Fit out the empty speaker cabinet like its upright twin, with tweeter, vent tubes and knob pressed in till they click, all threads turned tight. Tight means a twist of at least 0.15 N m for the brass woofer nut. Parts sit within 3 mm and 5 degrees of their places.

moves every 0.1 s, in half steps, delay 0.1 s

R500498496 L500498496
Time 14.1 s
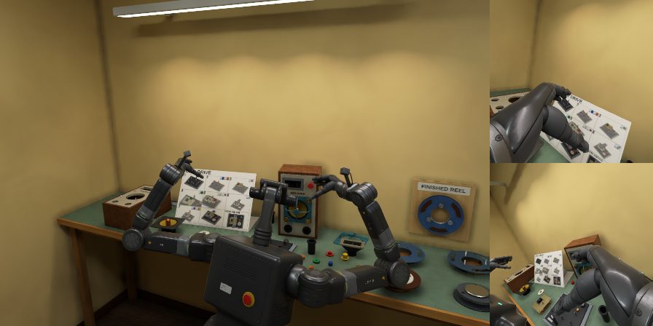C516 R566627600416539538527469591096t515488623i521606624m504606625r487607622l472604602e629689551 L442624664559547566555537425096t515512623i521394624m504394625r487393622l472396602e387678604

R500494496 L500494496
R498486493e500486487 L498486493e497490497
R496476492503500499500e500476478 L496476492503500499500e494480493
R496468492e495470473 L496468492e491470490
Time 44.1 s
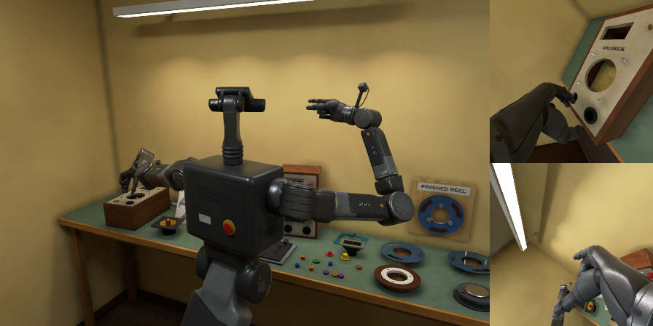C516 R560544597403487518519494598072t515488623i516605624m506544575r490540566l479539560e614619524 L348665711480595476576500435048t515485624i524422626m506422625r490460566l478461560e399620630

R536464490472462598500e485544501
R551470494468456603500e483548500
R570480501466452609500e482550497
R586496509464448615500
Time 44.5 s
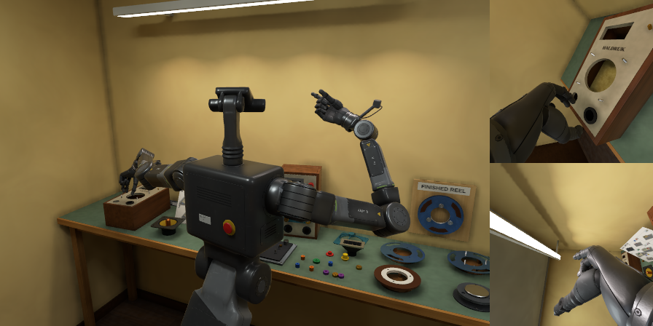C516 R570534595438422504480520596072t515488623i516605624m506544575r490540566l479539560e610631523 L348665711480595476576500435048t515485624i524422626m506422625r490460566l478461560e399620630

R600516518464444619500
R609540528465440623500 L501496496
R612566538465438628500
R609594545467436633500
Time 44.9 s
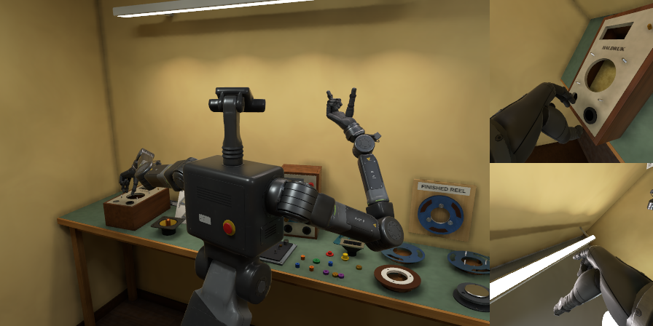C516 R591536600507401516436508576072t515488623i516605624m506544575r490540566l479539560e607640521 L348665711480595476576500435048t515485624i524422626m506422625r490460566l478461560e399620630

R599620550471438634500
R582644550475442636500e465554485
R569664545477448637500
R581684530474464638500
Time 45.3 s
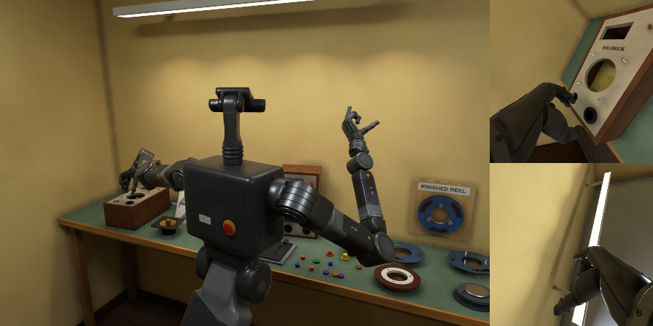C516 R614563612569451554428449546072t515488623i516605624m506544575r490540566l479539560e600652518 L348665711480595476576500435048t515485624i524422626m506422625r490460566l478461560e399620630

R588696509470480627500
R579704489467490622500
R553704473469496618500
R533692457468500610500
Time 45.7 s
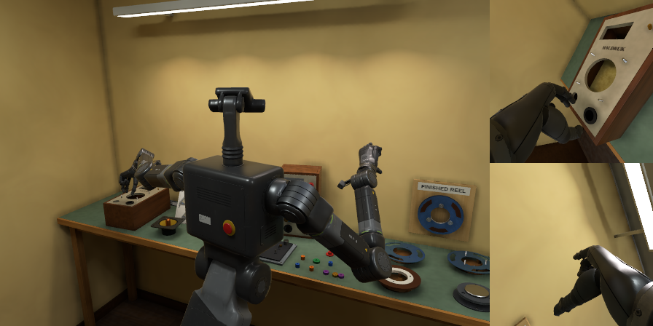C516 R631608616564534569489415552072t515488623i516605624m506544575r490540566l479539560e595659509 L348665711480595476576500435048t515485624i524422626m506422625r490460566l478461560e399620630

R529662440467504588500
R528634430466506573500
R522612425468506563500e504494455
R512594423472504558500e501494462
